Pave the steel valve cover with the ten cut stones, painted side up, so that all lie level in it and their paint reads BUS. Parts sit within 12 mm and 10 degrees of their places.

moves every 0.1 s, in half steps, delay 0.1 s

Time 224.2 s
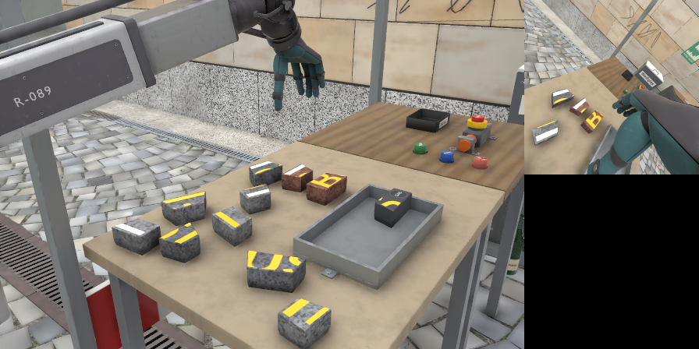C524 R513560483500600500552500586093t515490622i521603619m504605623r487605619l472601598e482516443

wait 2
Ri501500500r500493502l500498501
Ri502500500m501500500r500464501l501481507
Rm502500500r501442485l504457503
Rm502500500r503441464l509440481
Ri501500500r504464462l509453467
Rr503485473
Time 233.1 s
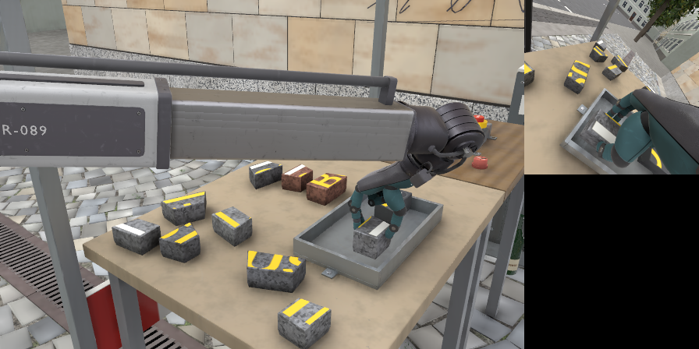C524 R547609431500600500421500561043t516518622i524576623m506576623r492528564l483531556e547556412

R500524500
R500524498
R501524496
R501522496
R501516496
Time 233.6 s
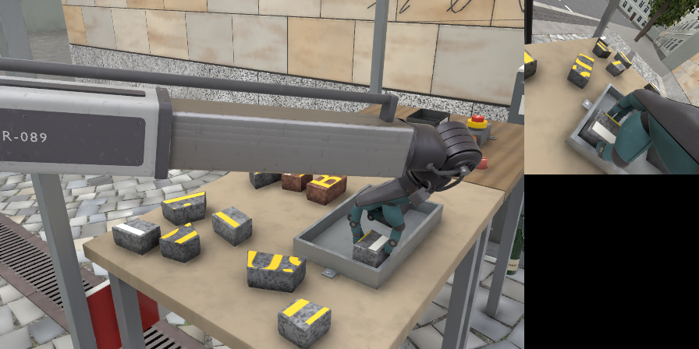C524 R548617431500600500421500561043t516518622i524576623m506576623r492528564l483531556e548562411

R500510498
R500506498
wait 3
R500500502t500517496i499492499m500490497r500500499
R500498502t501500500i500499500m500499500r500500499
Rt500499500i500501500m500501500r499500500
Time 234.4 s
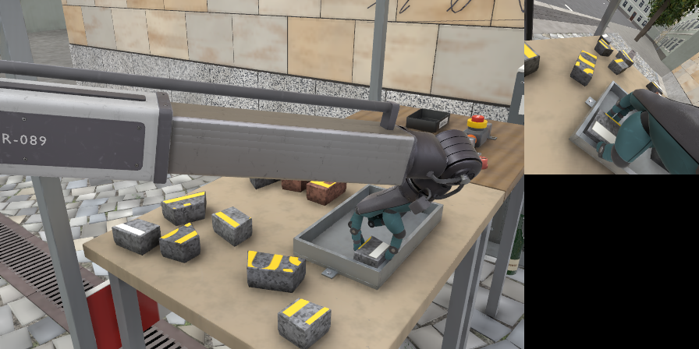C524 R548619430500600500421500561044t515518622i524576623m506576623r492528564l483531556e548564411

R500494502r499500500
R500482502r500500499
R498470500t500501500i500501500m500501500r500500499
R493462493t500497500i500504500m500504500
R485458483500502500500t500493500i500508500m500507500r500500503l500500506
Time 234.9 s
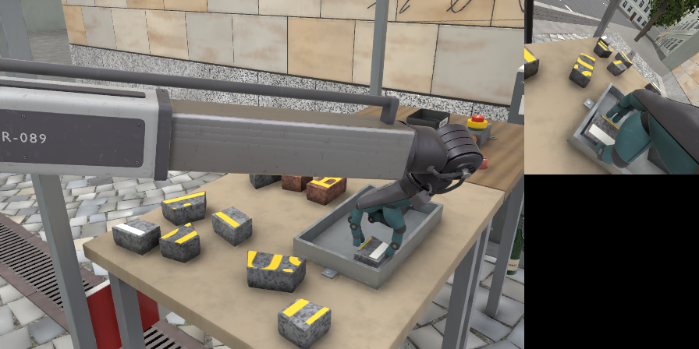C524 R547614430500600500421500561047t516516622i524578623m506578623r492528564l483531557e547559410

R466472465500504500500t500492499i500509500m500509499r500502509l500500505
R446488445500506500500t499492500i500508500m500508500l500501509
R429498425500506500500t499496500m500505500r500501504l500500504
R417500411500506502500r500501503l500501504
R412500406500508502500r500501503
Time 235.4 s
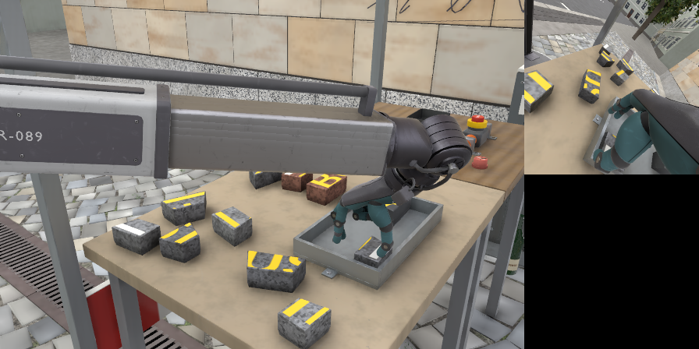C524 R535609416501600500424500565068t515506622i524589623m506589623r492530573l482531565e531556394

R413500404500508500500l500501502
R421502413498506500500r499501503l500501505
R432504428498506502500
R455504450l500500502
R473504470l500500501
